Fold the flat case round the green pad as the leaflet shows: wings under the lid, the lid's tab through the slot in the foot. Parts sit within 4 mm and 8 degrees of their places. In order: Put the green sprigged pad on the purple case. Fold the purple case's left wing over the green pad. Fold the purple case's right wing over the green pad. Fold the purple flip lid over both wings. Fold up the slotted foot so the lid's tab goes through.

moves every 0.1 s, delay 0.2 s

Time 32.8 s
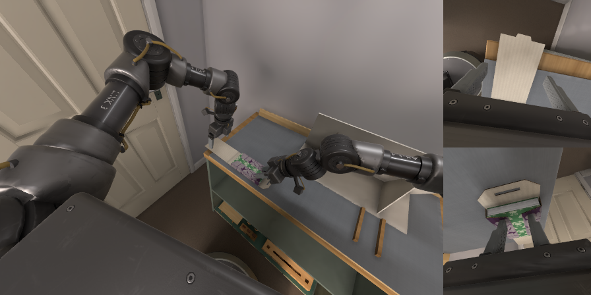C548 R542635340457582539432500426038e625562285 L496632382493600506568500574103e450536355

L497519504
L499513501499500499500
L501506500
R501503500 L500503500
L500501500
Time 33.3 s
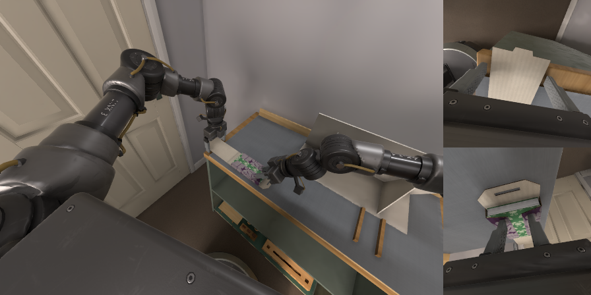C548 R542635340457582539432500426038e625562285 L494641384500600500568500574103e447543356

L500500500500500500484
hold
hold
hold
hold
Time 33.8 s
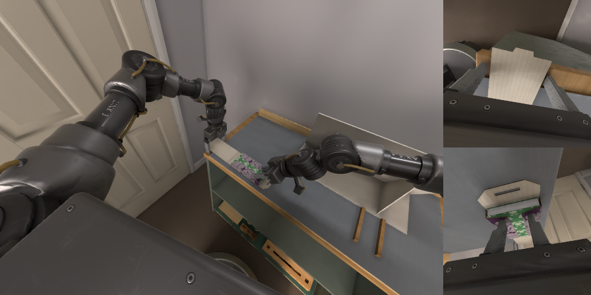C548 R542635340457581539432500426038e625562285 L494642384500600500568500574090e447543356

L500497500502500502500
L500493500504500505496e509489498
L501488500507500508500
L501484500509500510500
L502482499510500511500
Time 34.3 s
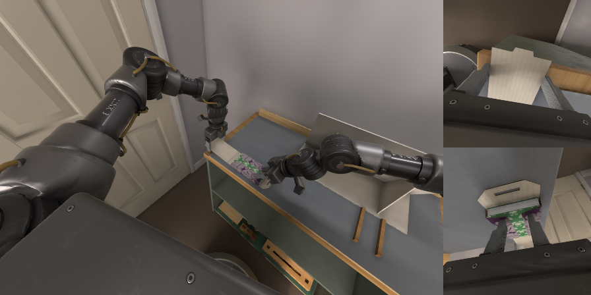C548 R542634340457581539432500426038e625562285 L494639384494600505568500574090e450539356

L503480498511500511500
L504481497508500509500
L505481496505500505500
L506481495501500502500
L507482494500500501510
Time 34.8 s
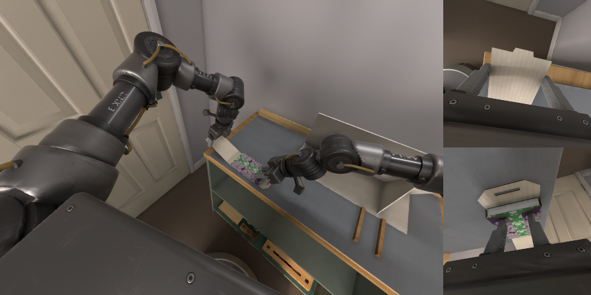C548 R542634340457581539432500426038e625562285 L495629383478595521567500574091e461532353

L504489496
L502496498
hold
hold
hold
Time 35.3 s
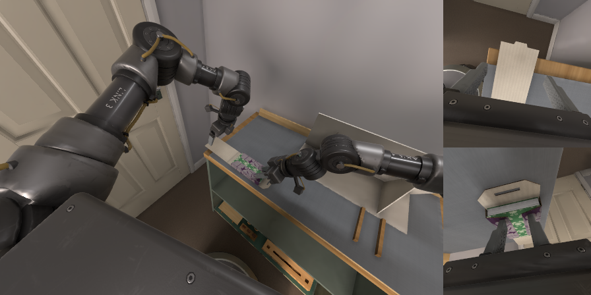C548 R542634340457581539432500426038e625562285 L497624381477595521567500574101e462529352

L498507502497500496500
L497514503493500492500
L494522505489500489500
L493525506488500487503
L493527507489500488500
L495526505491500489500e479520505
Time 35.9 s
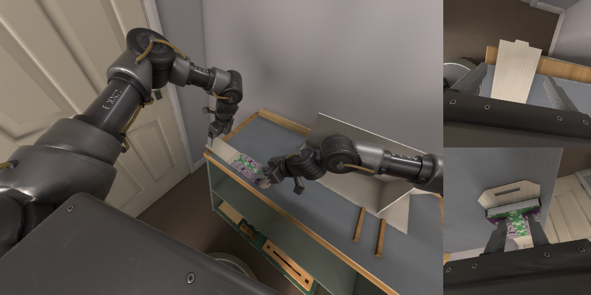C548 R542634340457581539432500426038e625562285 L495631383488599510567501574101e453535355

L498522503494500493500
L500515501
L500508500
L501503500
hold
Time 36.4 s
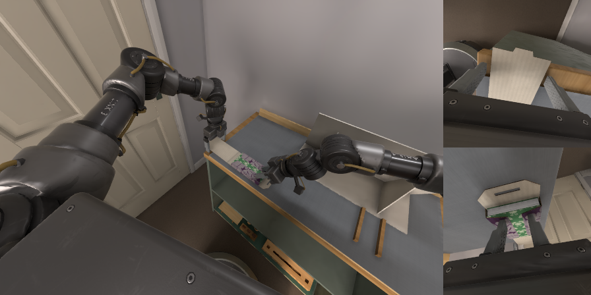C548 R542634339457581539432500426038e625561285 L494641384500600499567500574104e447542356

L500500500500500500483
hold
hold
hold
L501499500501500501500
